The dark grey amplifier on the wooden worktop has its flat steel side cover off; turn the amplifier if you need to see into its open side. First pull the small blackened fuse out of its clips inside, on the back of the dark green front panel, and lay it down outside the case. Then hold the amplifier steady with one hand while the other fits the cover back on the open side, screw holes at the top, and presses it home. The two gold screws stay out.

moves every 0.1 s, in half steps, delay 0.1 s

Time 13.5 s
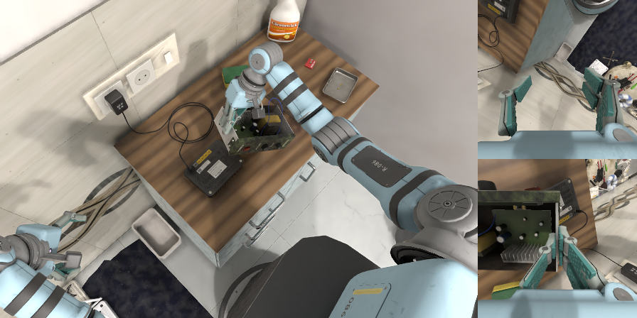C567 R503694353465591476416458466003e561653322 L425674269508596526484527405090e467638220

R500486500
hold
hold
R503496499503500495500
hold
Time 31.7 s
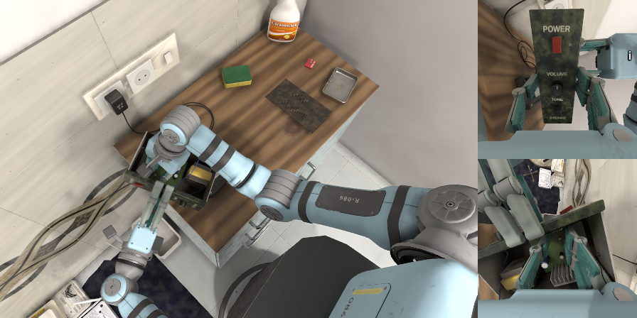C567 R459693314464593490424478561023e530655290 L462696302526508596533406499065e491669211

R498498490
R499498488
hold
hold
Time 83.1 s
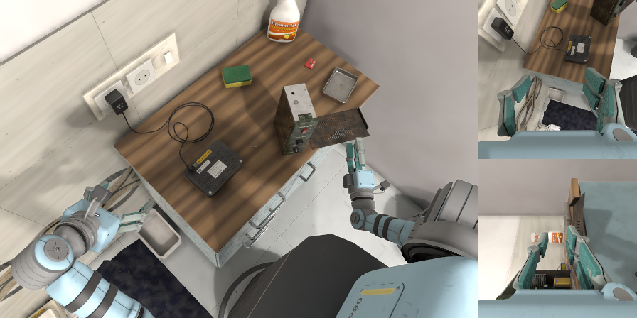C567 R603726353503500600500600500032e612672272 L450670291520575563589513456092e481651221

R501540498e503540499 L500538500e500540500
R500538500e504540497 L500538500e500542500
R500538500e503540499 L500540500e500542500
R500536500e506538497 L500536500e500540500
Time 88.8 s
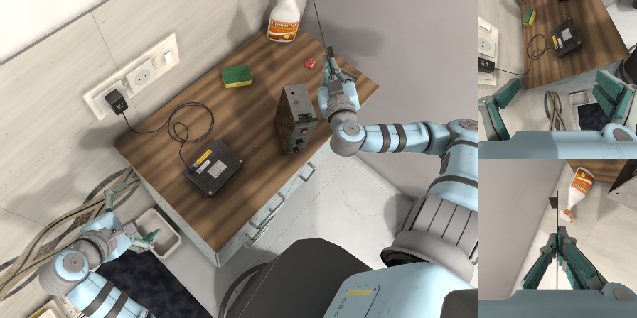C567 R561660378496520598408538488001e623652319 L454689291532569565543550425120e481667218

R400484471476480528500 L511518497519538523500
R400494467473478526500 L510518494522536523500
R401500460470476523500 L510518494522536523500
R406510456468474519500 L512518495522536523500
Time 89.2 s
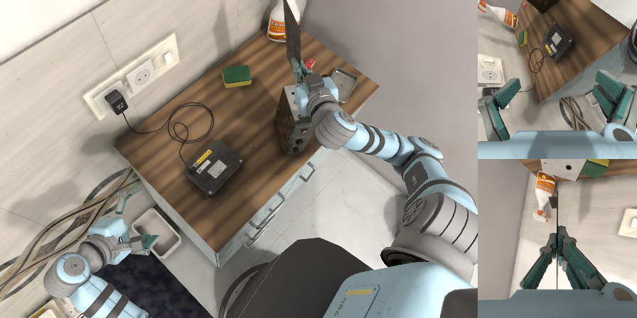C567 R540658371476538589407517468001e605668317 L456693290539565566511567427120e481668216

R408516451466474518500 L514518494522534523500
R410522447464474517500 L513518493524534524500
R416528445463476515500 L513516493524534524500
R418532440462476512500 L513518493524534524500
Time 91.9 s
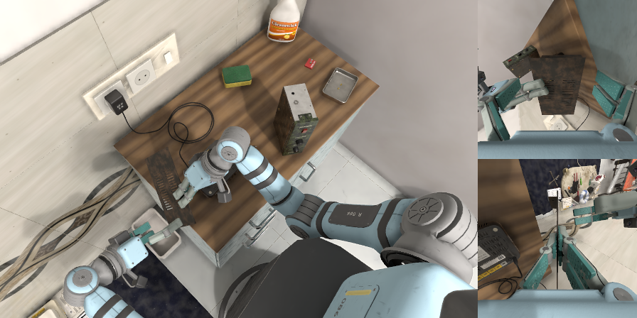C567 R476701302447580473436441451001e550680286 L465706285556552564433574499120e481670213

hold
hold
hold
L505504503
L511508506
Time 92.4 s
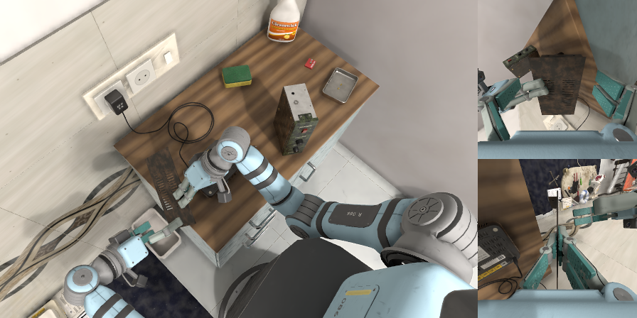C567 R476701302447581473436441451001e550680286 L465706286557552564433574499120e481670213

L515512510
L519516515
L523520516498502499500
L525522517
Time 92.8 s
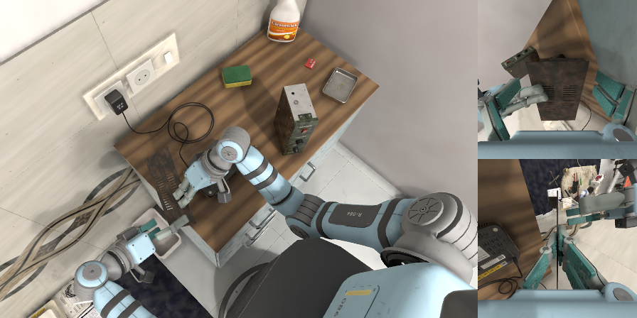C567 R476701302447581473436441451001e550680286 L470710289557552563433574500120e483670215

L518516514
L513512509
L508508506
L505504503
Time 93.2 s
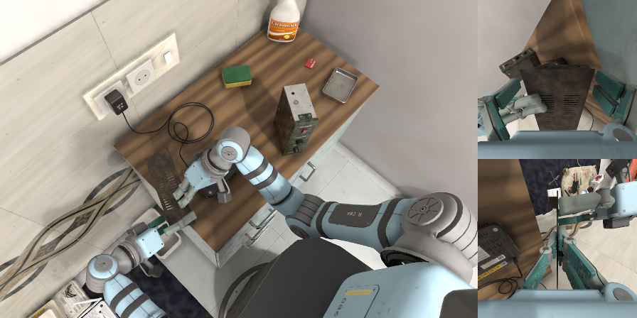C567 R476701302447580473436441451001e550680286 L473713292558552563433574500120e484670217

hold
L500500500
hold
L500500500500500500460
L500500500500500500460
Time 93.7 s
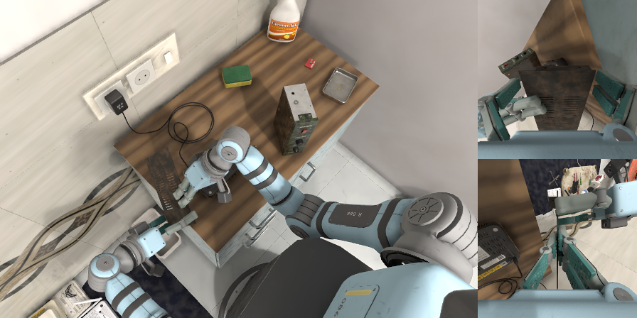C567 R476701302447580473436441451001e550680286 L473713292557552563433574500119e485670217

L500498500500500500460
L500498500500500500460
L500500500500500500490
L500500500500500500490
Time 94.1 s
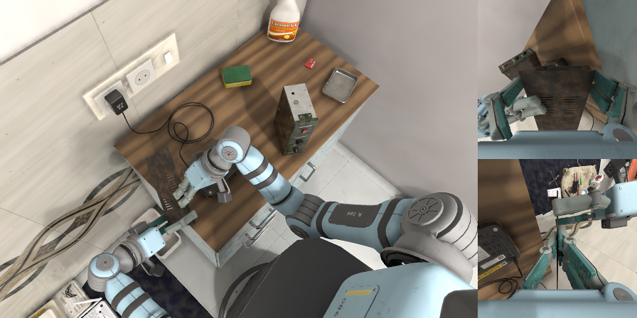C567 R476701302447580473436441451001e550680286 L473713292558552563433574500111e484670217

L500500500500498500490
hold
hold
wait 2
R501500498500500500522
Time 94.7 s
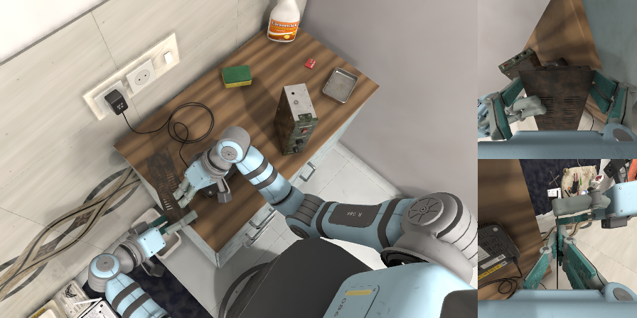C567 R476701302447581473436441450001e550680286 L473713292557552563433574500111e485670217

hold
hold
L501498498
hold
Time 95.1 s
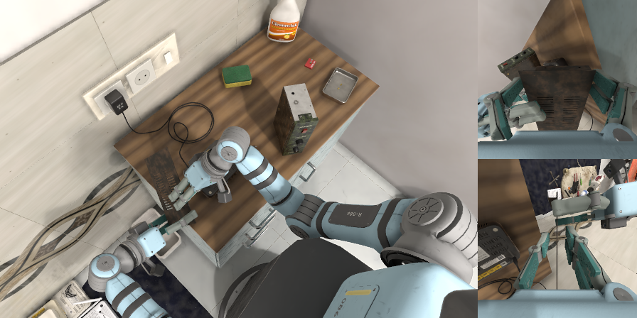C567 R476701302447581473436441450028e550680286 L473713292557552563433575499111e485670217

hold
hold
R504494502
R509488505
R514478507 L500498500
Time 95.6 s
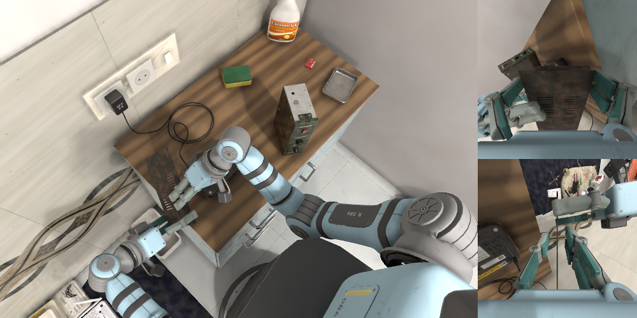C567 R476700303447581473436441450028e551680287 L473713292557552563433575499111e485670217

R521470511503500499500
R529470517507498499500
R534476526515496501500
R539484534527492500500
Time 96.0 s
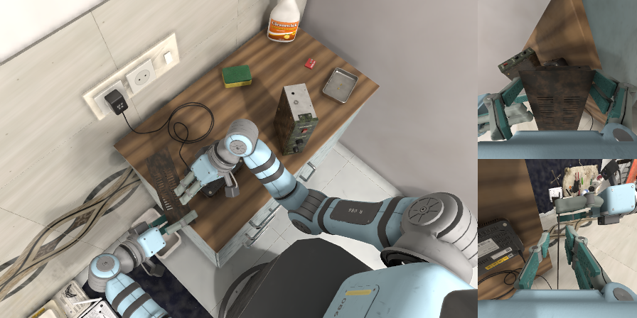C567 R482694306447582476436443447028e553680291 L473713292557552563433575499111e485670217

R543494543537490499500
R549506550544490493500
R553512554549488492500
R558518557552488486500
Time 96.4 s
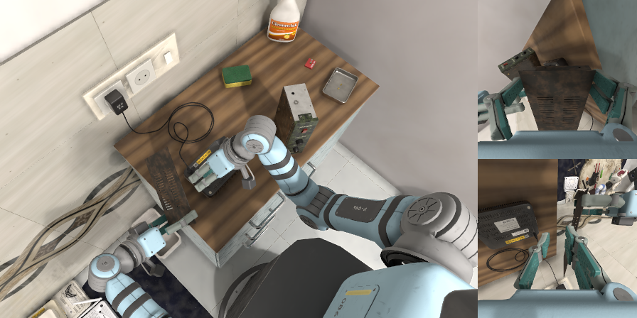C567 R491693316450586496440462429028e560683292 L473713292557552563433575499111e485670217

R558522557552492482500
R561528556551492479500
R563534553551492479540
R565540549552490477540
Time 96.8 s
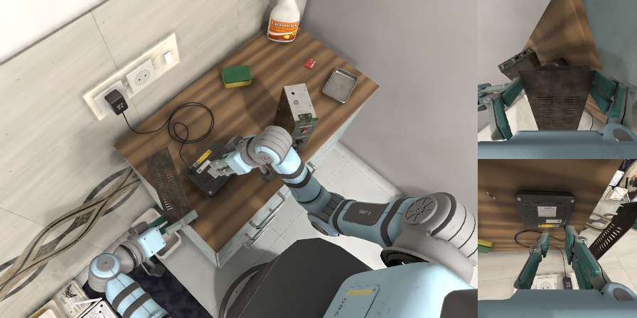C567 R504699328459588526444498417028e568687287 L473713292557552563433575499111e485670217

R566542543550488476540
R565540531549484478540
R561534520548480477532
R562528512548478477500
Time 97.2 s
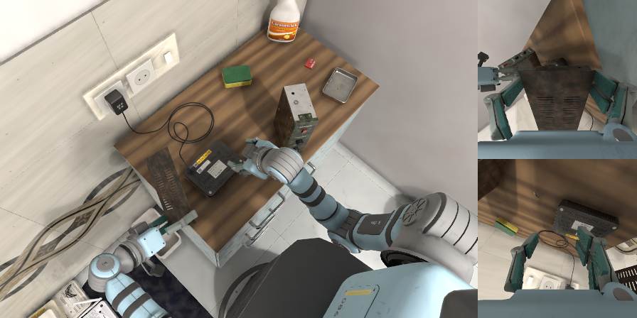C567 R518707337467579552456536418089e583691276 L473713292557552563433575499111e485670217

R556520504545476478500
R555514499544472476500
R551510493541472476500
R548506489538474475500
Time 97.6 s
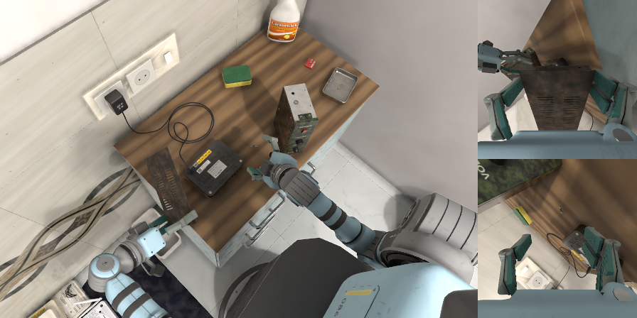C567 R530711338467564570481568429090e600690265 L473713292557552563433575499111e485670217

R545504487537474472500
R542502488537474467500
R539502489535476466500
R537502490534478466500
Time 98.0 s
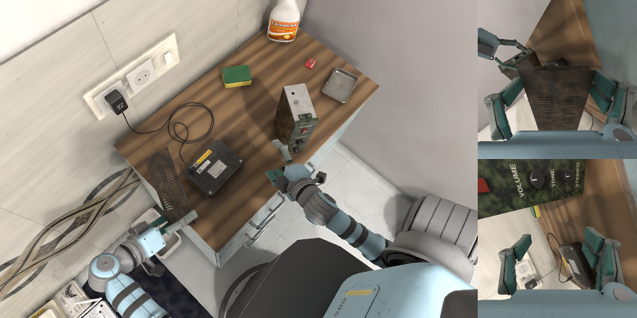C567 R539712335465551579511586450090e612685257 L473713292557552563433575499111e485670217

R534502491532478465500
R532502494531482462500
R530504498530484459500
R530506499529486457500
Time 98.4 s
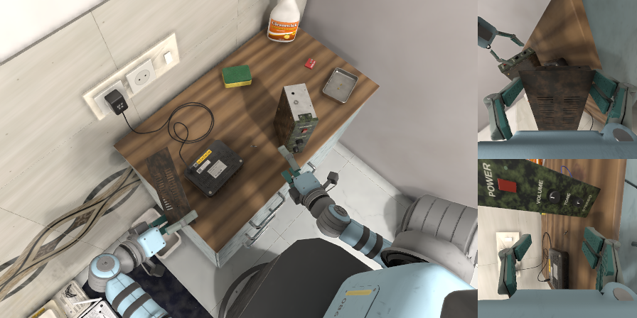C567 R547713334464541584542587475090e618681253 L473713292557552563433575499111e485670217

R528504503529488457500
R527502505528492458500
R525502508528494458500
R522500509530494455500
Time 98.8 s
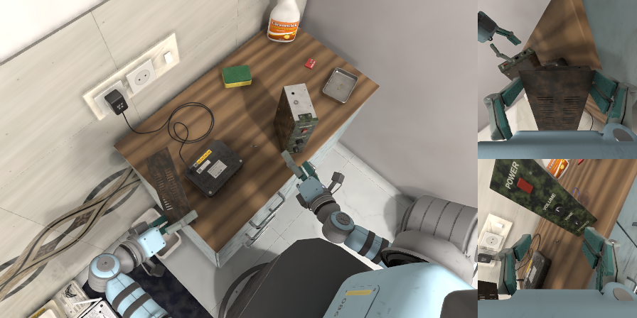C567 R553713335468532589570572499090e620680251 L473713292557552563433575499111e485670217

R520496510529496457500
R517494511531498457500
R514492512531498457500
R510488512531498457500
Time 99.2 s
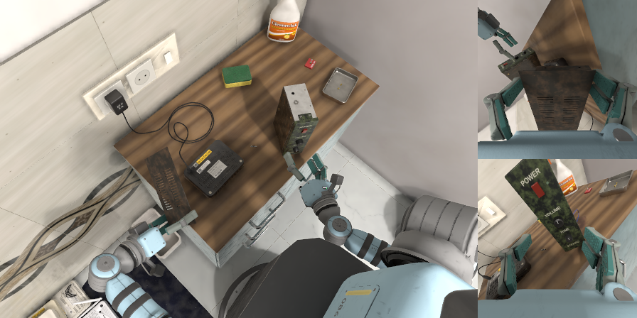C567 R557713337474520594589543515090e619680251 L473713292557552563433575499111e485670217

R508486511532500460500
R505486507529500465500
R502486505525500470500
R500490504518500478500
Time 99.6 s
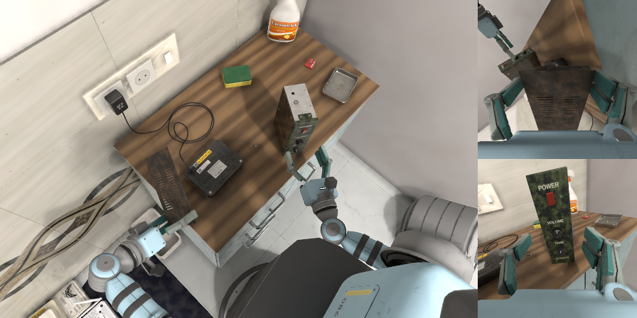C567 R558710339477505597597510523090e617682252 L473713292557552563433575499111e485670217

R499494502512500486500
hold
hold
hold
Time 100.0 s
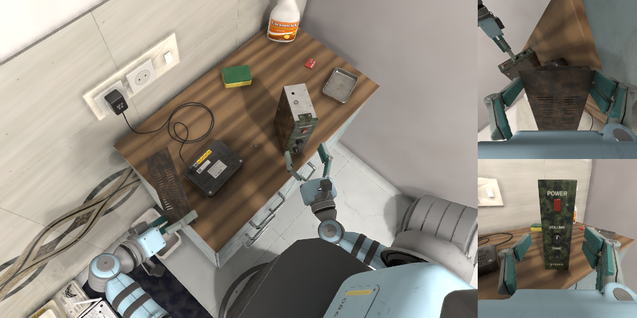C567 R558709340477500597597500523090e616682253 L473713292557552563433575499111e485670217

hold
hold
R502500501498500512500
R502500501495500527500
R500500500490500545500
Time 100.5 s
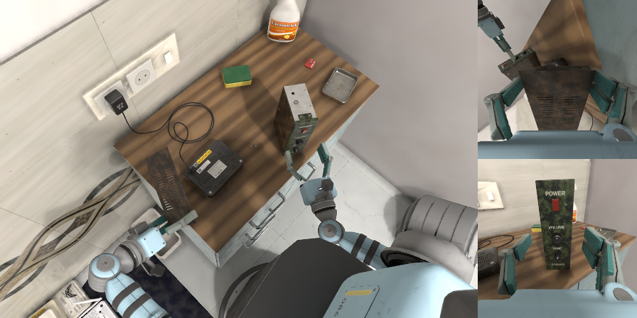C567 R558709340477500597597510523090e616682253 L473713292557552563433575499111e485670217

R500500500485500564500
R499500502481500580500
R499500502478500590500
R499500502476500598500
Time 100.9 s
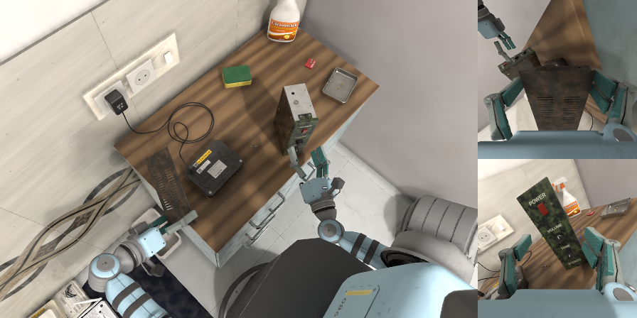C567 R558709340477500597575564518090e616682253 L473713292557552563433575499111e485670217

R499500502478500599500
R499500502478500599500
R501500503476500598500
R501500503475500600500
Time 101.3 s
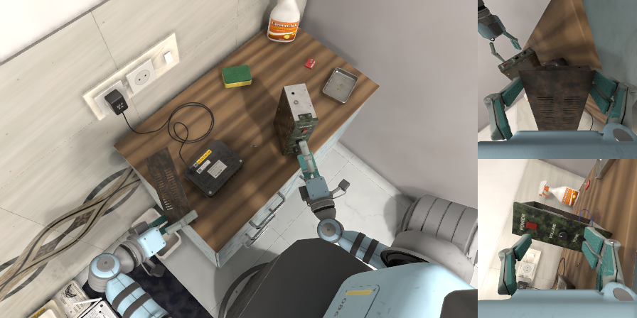C567 R558709341477500597509600502090e616683254 L473713292557552563433575499111e485670217

R499502502477500596500
R499502502477500596500
R499500502477500596500
R499500502476500598500
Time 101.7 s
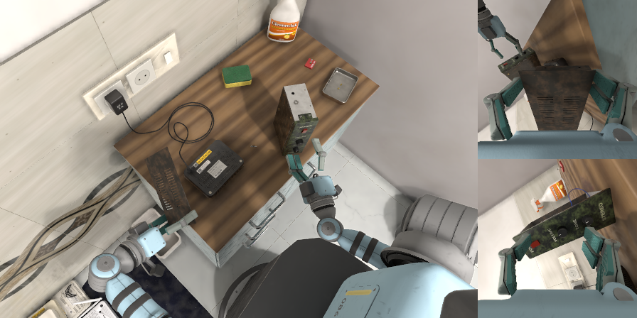C567 R558709342477500597440578486090e615683254 L473713292557552563433575499111e485670217

R501500503477500596500
R499500506478500590500
R497500510482500578490
R496502516488500559500
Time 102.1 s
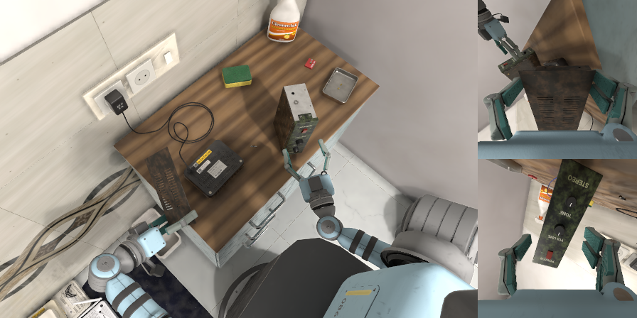C567 R557709343477500597405520477089e615683256 L473713292557552563433575499111e485670217

R495500522491500540500
R494500524493500521500
R495500522
R496500516
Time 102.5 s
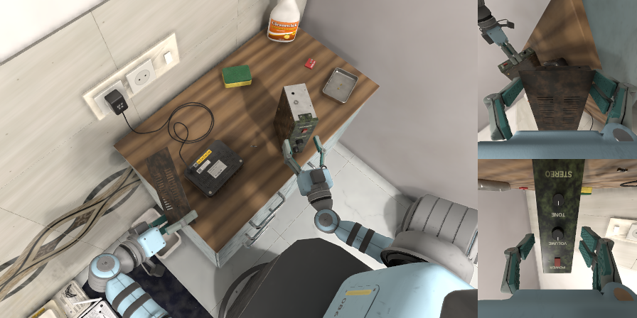C567 R556709348477500597403500477080e614684261 L473713292557552563433575499111e485670217

R497500510500500500460
R498500504500500500460
R500498500500500500460
R501498498500500500460
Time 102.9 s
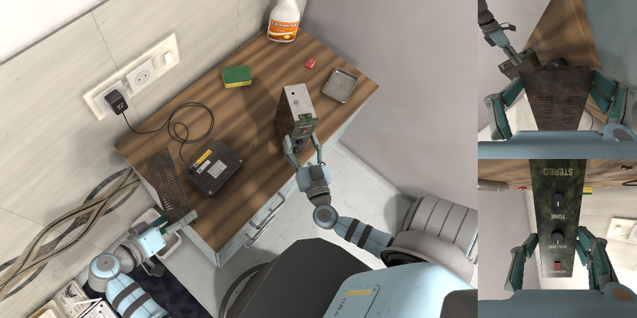C567 R556709350477500597403500477065e614685262 L473713292557552563433575499111e485670217

R501498498500500500490
R501498498500500500490
R501498498500500500490
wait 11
R499496497498500499500
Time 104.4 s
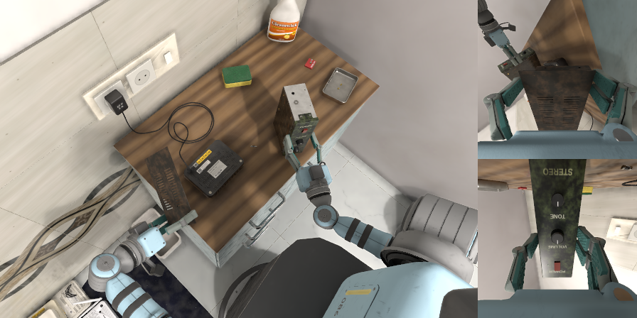C567 R556709350476500597403500476065e614684262 L473713292557552563433575499111e485670217

R500494500
R499490502496500500500
R497484505494500499500
R494478508495498497500
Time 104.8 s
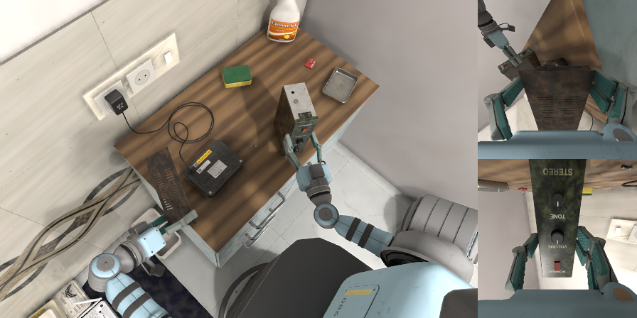C567 R555708350477504597403500477065e615684263 L473713292557552563433575499111e485670217

R489476508499494497500
R475474510504490497500
R459474510509486496500
R443476511511478492500 L497496496499502502500
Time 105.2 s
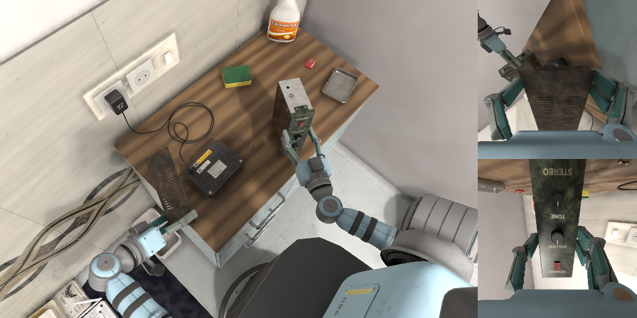C567 R551705353472509596404503472065e616684267 L473713292557552563433574499111e485670217

R432480510514474491500 L494494495
R431484507514474489500 L489488494496500503500
R432488505516474486500 L481482493494500503500
R435488505517472484500 L476474490491502504500
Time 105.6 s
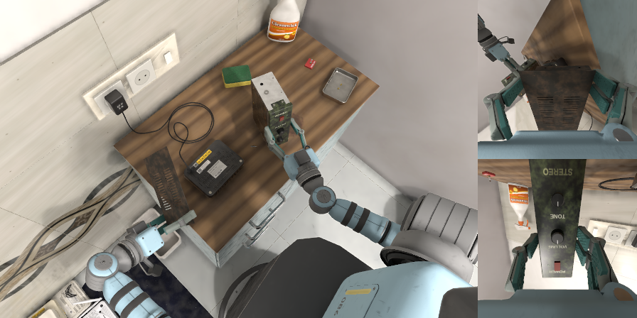C567 R537702355455506589412514454065e612686272 L471712291556555561432573497111e484669217

R438488502519474485500 L471470487489502503500
R445488501520478483500 L470466489489502503500
R449490498521478481500 L468466488488502505500
R454490497521480481500 L469466486487500507500
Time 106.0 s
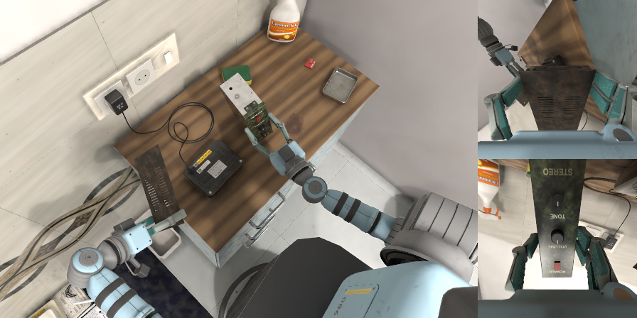C567 R524701356439503579426532441065e607687278 L465705289556562555430571491111e479663219

R458490499521482481500 L470464484487498507500
R462492499521482481500 L472466485488498505500
R465490498522482480500 L472466485488500505500
R468490497522484480500 L472466485487498507500
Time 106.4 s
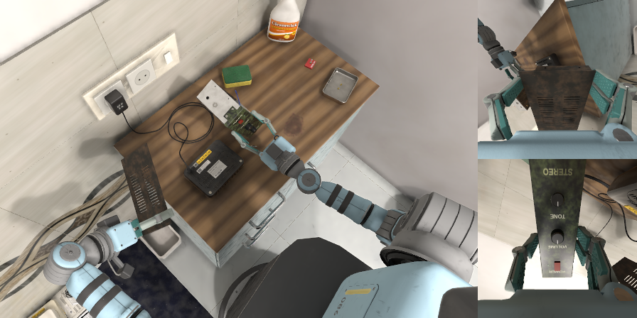C567 R515702356428504569442551437065e604687282 L458698286552570549427566483111e475658221

R471490494523484481500 L472464485487496507500
R472488492523484481500 L472464484489498508500
R472490492523484481500 L472464484489498508500
R475490492523484482500 L474464484487496507500
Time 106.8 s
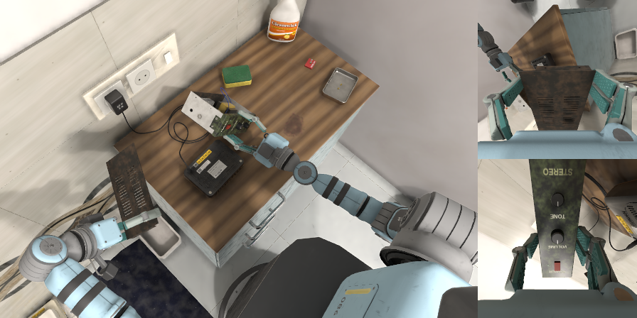C567 R508702356420507560461569439065e601687286 L451691283547577543424560475111e471652222

R476488490523484482500 L475464483487494507500
R477486488523484482500 L477466484490494506500
R476486485523482482500 L482472486493496505500
R477486484523480482500 L488480489495498504500
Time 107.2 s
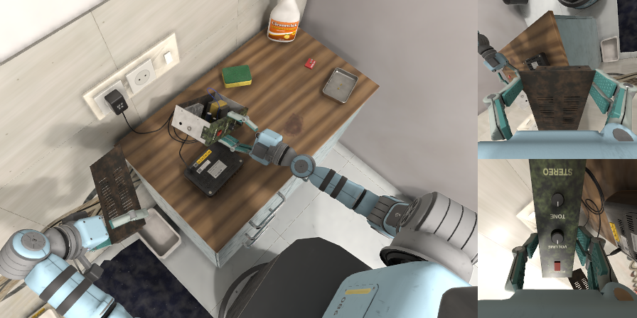C567 R503703354414512550481582447065e600686290 L446684280541583537423553466111e469647223

R479484480521480486500 L492486494498498504500
R479484476520478488500 L496492495
R478484473520478488500 L499496497500500500500
R477484470519476490500
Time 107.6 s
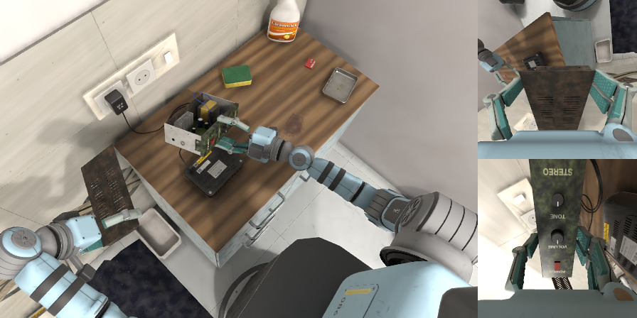C567 R498702351409519536501590457065e598685294 L444681279539585536422551464111e468646223

R475484465517472493500
R475482460514470494500
R476484459513472496500
R477484457513470500500
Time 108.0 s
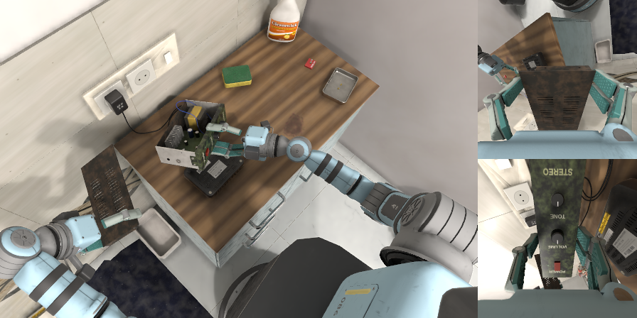C567 R493700343405525518519593469065e595684297 L444681279540585535422551464111e468646223

R477486457512470504500 L502498496
R476488456511470506500
R476492456510470507500 L501498498502500501500
R472496459508470511500
